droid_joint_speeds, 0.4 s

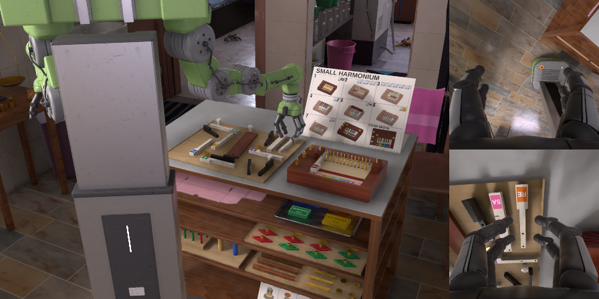R joints 41 27 39 18 149 101 -128, 491 -555 841, 0 0 -100, -56 -83 0, 35, tips 18 -25 146, 18 26 147, -18 25 147, -18 -26 147. L joints 26 -37 96 57 69 -159 134, 398 348 1011, 0 0 -100, 0 -100 0, 126, tips 18 74 147, 18 -74 147, -18 -74 147, -18 74 147. Torso joints 761. Base. Camera -1350 -281 1715, 89 0 -45, -2 -100 -4

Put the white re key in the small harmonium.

[-0.01, 0.15, -0.30, -0.07, 0.13, -0.30, 0.14, 0.87, 0.000, 0.028, -0.007, 0.000, -0.034, -0.010, 0.000, -0.035, -0.010, 0.000, 0.037, -0.010, 0.00, 0.00, -0.01, 0.01, 0.00, 0.00, -0.01, 0.00, 0.000, 0.000, 0.000, 0.000, 0.000, 0.000, 0.000, 0.000, 0.000, 0.000, 0.000, 0.000, 0.002, 0.000, 0.000, 0.000]
